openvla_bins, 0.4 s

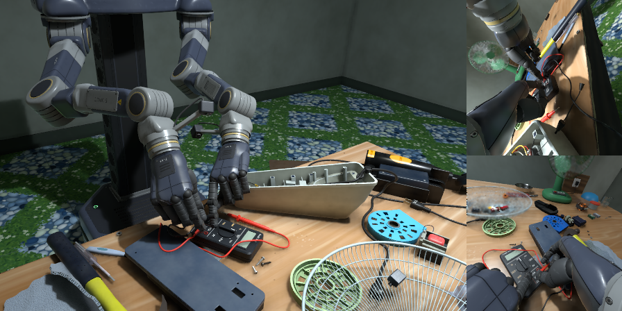R -59 120 663, 39 83 41, 4 43 -90, 7, tips 15 30 125, 16 62 125, 6 43 75, -10 40 66, -22 39 59. L -1 114 744, 23 96 15, 37 -23 90, 0, tips 32 -78 94, 29 -110 122, 5 -40 64, -10 -38 59, -22 -38 55. Camera 468, 4 -89 -46

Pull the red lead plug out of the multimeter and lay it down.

128 135 131 128 128 128 20 128 128 128 128 128 128 128 128 128 128 128 128 128 128 128 128 128 128 128 128 128 0 128 128 128 128 128 127 128 128 128 128 128 128 128 128 128
